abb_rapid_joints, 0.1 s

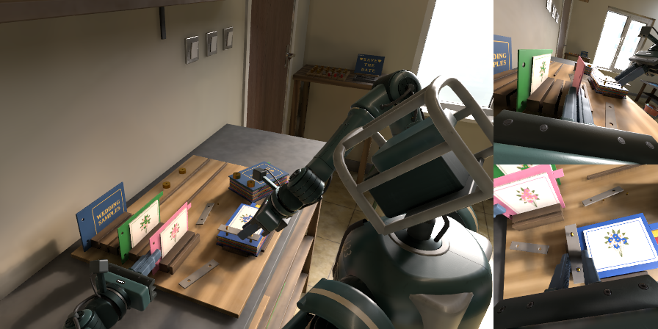R joints 151 5 -119 122 -87 44 95, 383 50 72, 58 22 -78, 36 -93 0, 21. L joints 107 79 -124 101 17 52 -115, 474 253 65, 35 -93 4, -93 -36 -1, 1. Torso joints 221. Base. Camera -79 580 625, 59 -66 -47, -73 -68 4
T_ROB_R: MoveAbsJ [151.0,5.1,-118.8,122.1,-86.6,43.8,94.9], vmax, fine, tool0;
T_ROB_R: g_MoveTo 20.7;
T_ROB_L: MoveAbsJ [106.7,79.1,-123.5,100.8,17.3,51.6,-114.8], vmax, fine, tool0;
T_ROB_L: g_MoveTo 1.3;
Set_torso [220.7];
Set_base [0.0,0.0,0.0];

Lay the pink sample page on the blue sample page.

T_ROB_R: MoveAbsJ [150.7,4.6,-119.3,122.4,-87.8,43.3,96.1], vmax, fine, tool0;
T_ROB_R: g_MoveTo 0.0;
T_ROB_L: g_MoveTo 0.2;
Set_base [0.1,0.0,0.0];
